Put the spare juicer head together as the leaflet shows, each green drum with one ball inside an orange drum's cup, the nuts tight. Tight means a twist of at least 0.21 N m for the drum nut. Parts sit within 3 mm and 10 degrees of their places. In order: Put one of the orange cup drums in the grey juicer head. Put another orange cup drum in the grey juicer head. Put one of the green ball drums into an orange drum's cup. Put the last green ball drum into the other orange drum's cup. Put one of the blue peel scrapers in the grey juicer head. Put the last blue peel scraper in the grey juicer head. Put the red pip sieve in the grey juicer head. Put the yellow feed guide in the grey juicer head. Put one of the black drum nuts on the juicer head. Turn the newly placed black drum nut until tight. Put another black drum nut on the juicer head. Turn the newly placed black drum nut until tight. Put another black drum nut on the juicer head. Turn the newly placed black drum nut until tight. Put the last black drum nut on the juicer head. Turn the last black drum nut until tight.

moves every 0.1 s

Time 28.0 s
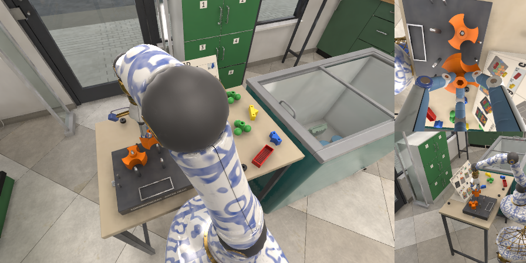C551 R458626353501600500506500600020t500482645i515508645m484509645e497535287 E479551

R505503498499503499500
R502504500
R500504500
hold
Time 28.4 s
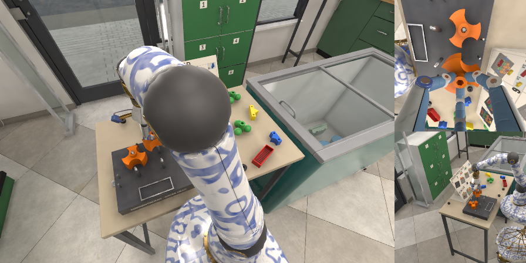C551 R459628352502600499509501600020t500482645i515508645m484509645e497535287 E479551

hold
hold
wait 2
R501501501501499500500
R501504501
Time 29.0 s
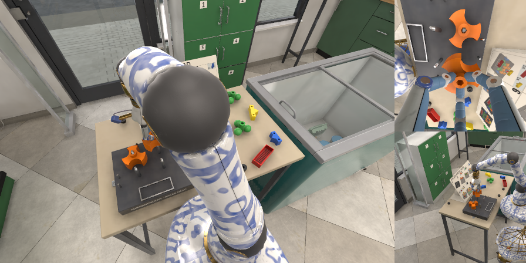C551 R459629352502600500509500600020t500482645i515508645m484509645e497535287 E479551

R501507501
R500509500
R500510500
R500510500
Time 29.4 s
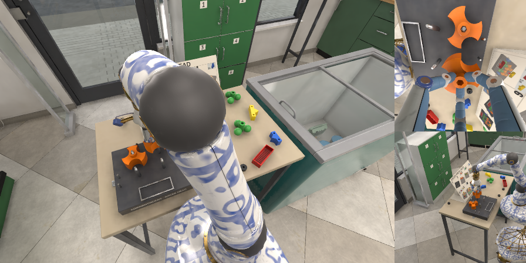C551 R459632352502600500508500600020t500482645i515508645m484509645e496536288 E479551

R500511500
R500513500
R500516500
R500518501i484490490m517488489
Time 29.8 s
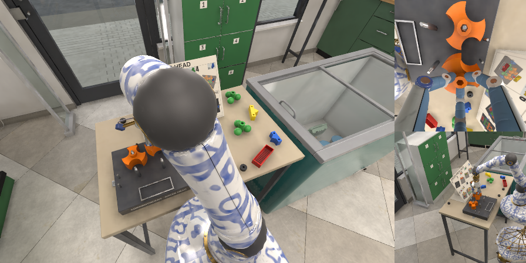C551 R459638352502600500508500600020t500482645i515508645m484509645e493537289 E479551

R500519500
R500518500
R500515500
R500512500e491504501
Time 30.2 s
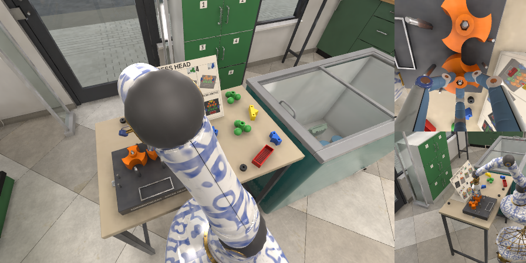C551 R459646352502600500508500600020t500482645i515508645m484509645e490539291 E479551

R500509500
R500505500
R500502500
hold
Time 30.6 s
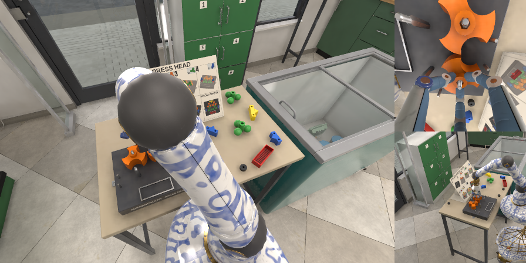C551 R459649352502600500508500600021t500482645i516508645m483510645e488540292 E479551

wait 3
Rt500507497i492495496m509494496
Rt500500499i499500500m501500500
R500499500t500499500i501500500m499500500
R500498500t500499500i501501500m499501500
R500498500t500498500i502501500m499501500
R500497500t500498500i502501500m498501500
R501493500t500492500i506504500m493504500
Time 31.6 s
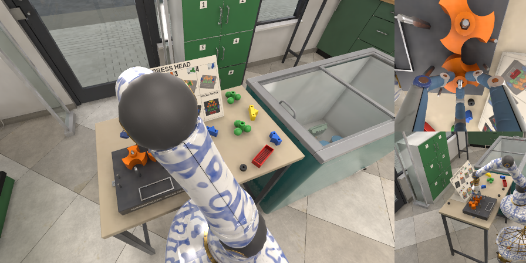C551 R459648352502600500508500600026t500479645i518510645m481511646e488540291 E479551

R504489501500499500500t500496501i503502501m497502501
R510488504t500492501i508505501m493504501
R517489508500499500500t500494501
R529492513500498500500
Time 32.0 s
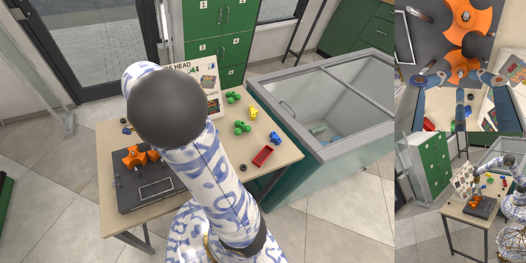C551 R463643354502600500507500600042t500471646i524514646m475515647e492538291 E479551

R540495517500496500500
R551498521500496500500
R557500524500495500500
R561503526500495500500
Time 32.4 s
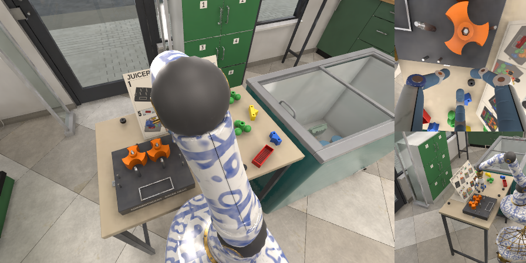C551 R480642361501600500502500600046t500469647i527515646m473516647e499536295 E479551

R563505527500495500500
R564506528500495500500
R564506528500495500500
R564507528501495500500e509511530
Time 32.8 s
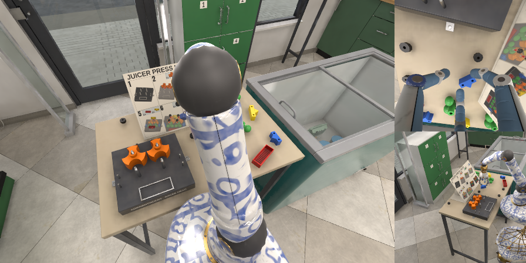C551 R509644374500600500494500600046t500469647i527515646m473516647e504538305 E479551

R564508527501495499500
R562508526501495499500
R560508525500495500500
R553508523501495500500
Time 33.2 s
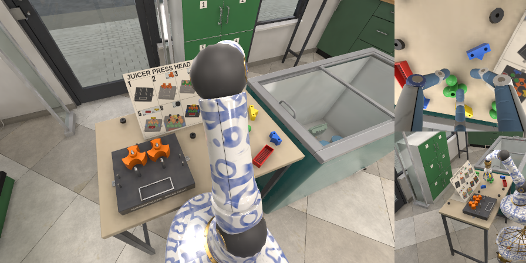C551 R535648385500600500487500599046t500469647i527515646m473516647e510544319 E479551

R545508520501496499500
R533508514501497499500
R523507510
R513505506
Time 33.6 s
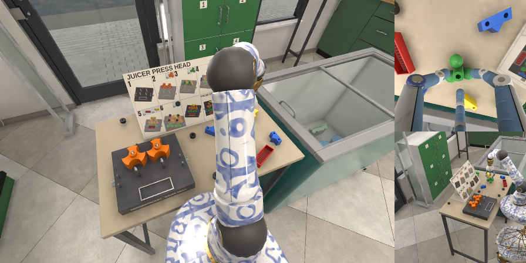C551 R550651392500600500482500598046t500469647i527515646m473516647e517550328 E479551

R506504503
R501502501500499500500
hold
R500500500500500500500
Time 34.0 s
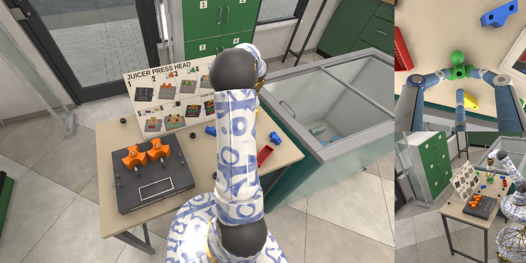C551 R552653392500600500482500598046t500469647i527515646m473516647e518551329 E479551

hold
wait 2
R500502499
R500506499
R500510499
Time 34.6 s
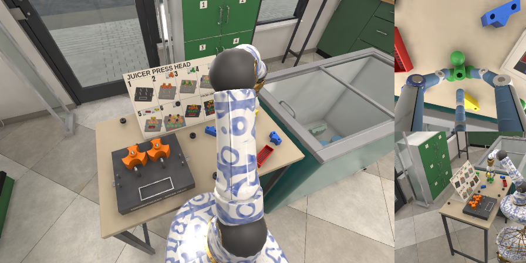C551 R552654392500600500482500598046t500469647i527515646m473516647e518551329 E479551

R500512499t500503500i498499501m503499500
R500511500t500509500i493496501m508496500
R500510500t500512500i490494500m511494500
R500508500t500512500i489494500m511494500
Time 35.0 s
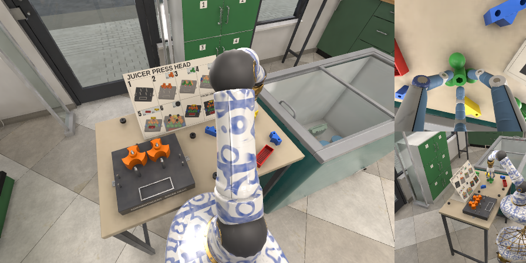C551 R552659392500600500482500598030t500478647i520511647m480512647e518553331 E479551

R500505500t500503499i495497498m504497498
Rt500507496i490495495m509494495
Rt500512493i484491490m516490490
Rt500516492i481489488m519489488
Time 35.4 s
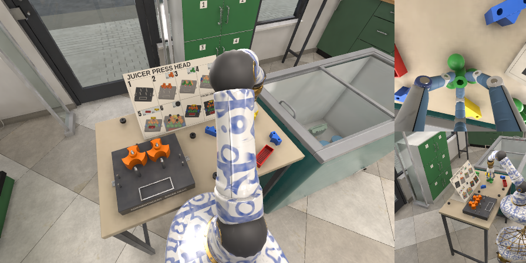C551 R552660392500600500482500598021t500481645i516509645m484509645e518554332 E479551

Rt500514493i482490489
Rm517490490
hold
hold
R499491499
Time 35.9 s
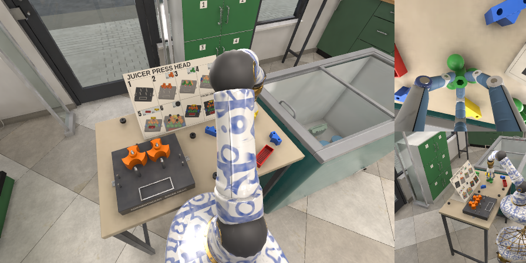C551 R552660392500600500482500598021t500482645i516508645m485510645e518553332 E479551

R497482497
R491475494e492488486
R484471490500501500500e489484480
R474470484e487480473
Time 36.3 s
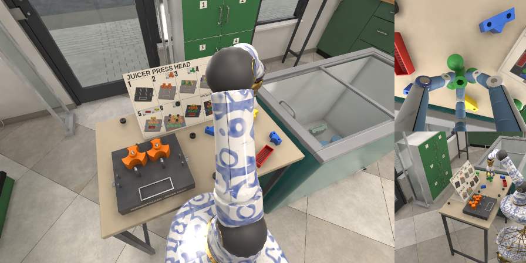C551 R549651390500600501482499598021t500482645i516508645m485510645e515549326 E479551

R465471477500502500500
R455474472499502500500
R448477468499502500500i481491490m516489491
R444480466499502500500
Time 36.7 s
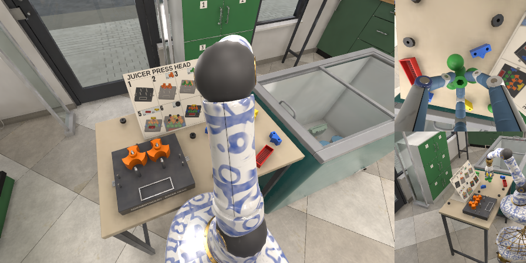C551 R531640379500600501485499599021t500482645i516508645m485510645e510539309 E479551

R442483465499503501500
R443485465
R442487465499502500500
R442489464499503500500
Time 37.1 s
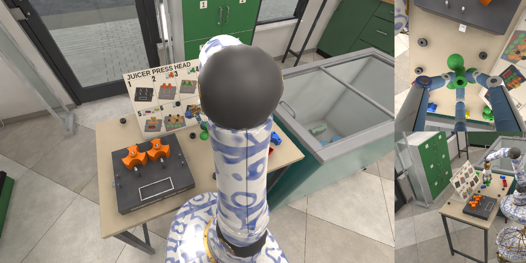C551 R507633365500600501488499599021t500482645i516508645m484509645e512532292 E479551

R442491464499503500500
R442492465499502500500
R442493465499502500500
R441495465499502501500
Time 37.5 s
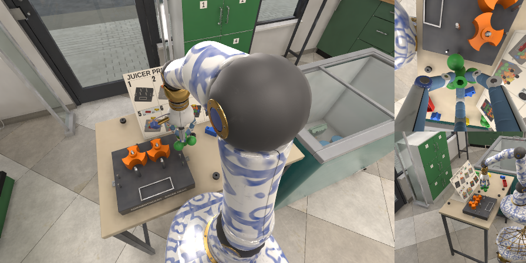C551 R486630352501600500491500600021t500482645i516508645m484509645e515530284 E479551

R441496465499502501500
R442497466499503501500m516488490
R445498467
R451499470499502501500
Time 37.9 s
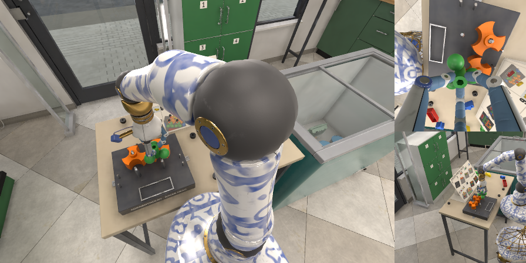C551 R460629335501600500495500600021t500482645i516508645m484509645e510531282 E479551

R458500474
R468500481500501500500
R478500487500501500500e487503496
R488500493
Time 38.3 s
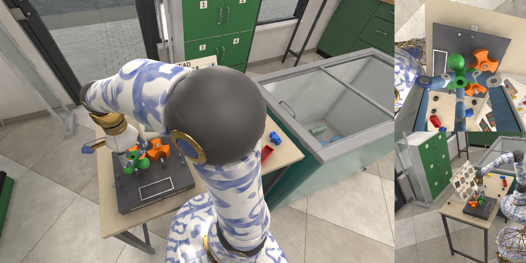C551 R446629327501600499497501600021t500482645i516508645m484509645e504532282 E479551

R495501497
R499501500
hold
R500500500500500501500
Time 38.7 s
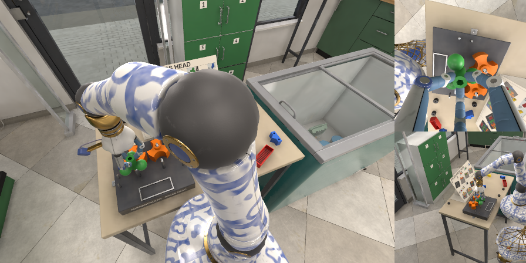C551 R444629326501600499497501600021t500482645i516508645m484509645e503532281 E479551

hold
hold
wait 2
R500501500
R499504501500499500500
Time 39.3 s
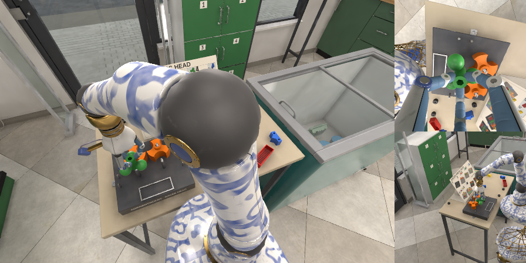C551 R444629326500600499497501600021t500482645i516508645m484509645e503532281 E479551

R499506501
R500506500
R501508499
R500510500
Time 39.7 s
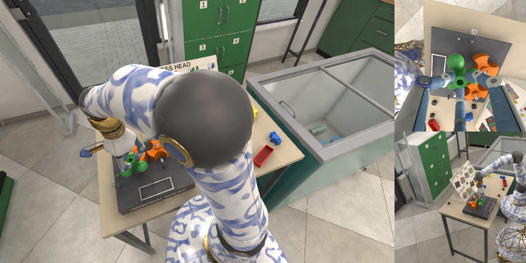C551 R444633326500600499496501600021t500482645i516508645m484509645e501533282 E479551

R500512500
R500513500
R500516500
R500518500
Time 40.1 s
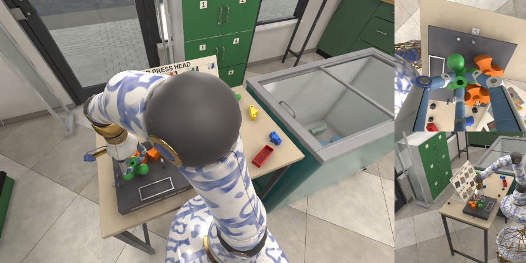C551 R444637326500600499496501600021t500482645i516508645m484509645e498534282 E479551

R500519500
R500518500
R500516500
R500512500
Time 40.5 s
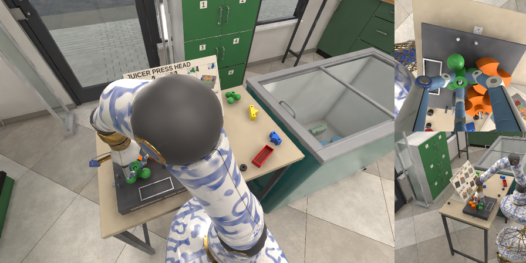C551 R444646326500600499496501600021t500482645i516509645m484509645e494535284 E479551

R500508500
R500505500
hold
R500501500
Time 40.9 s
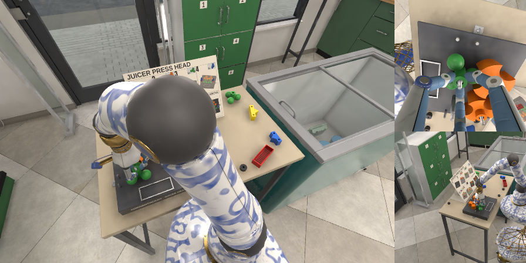C551 R444649326500600499496501600021t500482645i515509645m484509645e493536284 E479551

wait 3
R500500500t500507497i491495496m509494496
Rt500501500i499500500m501500500
R500499500t500499500i501500500m499500500
Rt500499500i501501500m499501500
R500498500t500498499i501501499m499501499
R500496500t500498500i502501500m498501500
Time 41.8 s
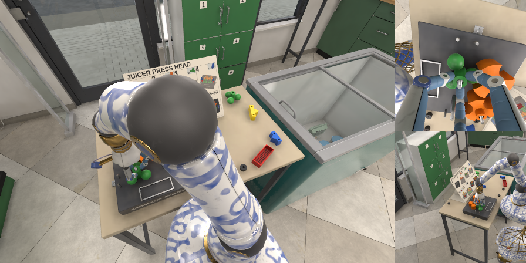C551 R444648326500600499496501600025t500479646i517510646m482510646e493536284 E479551

R500489500t500492500i507504500m493504500
R500482500t500493501i507504501
R500477499t500494501m495503501
R500477500i503502501
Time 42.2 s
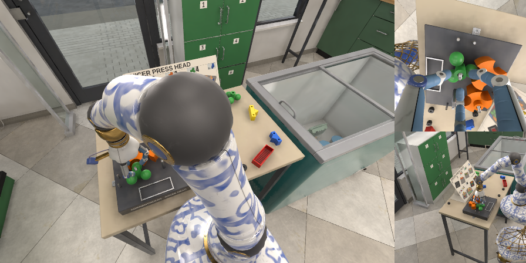C551 R444640326500600499496501600040t500472646i524514646m475514646e497534283 E479551

R501483500m499501501
R500489500
R500495500
hold
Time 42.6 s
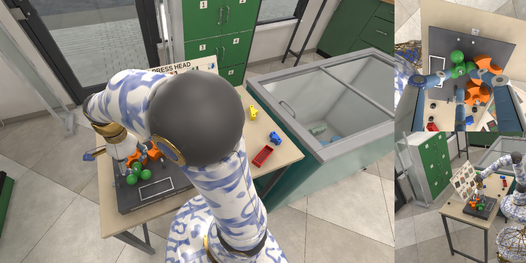C551 R444636326500600499496501600042t500471646i525514647m475515647e500533282 E479551

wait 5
Rt500499500
hold
hold
B500496500
B501486501
R501500501 B502472501
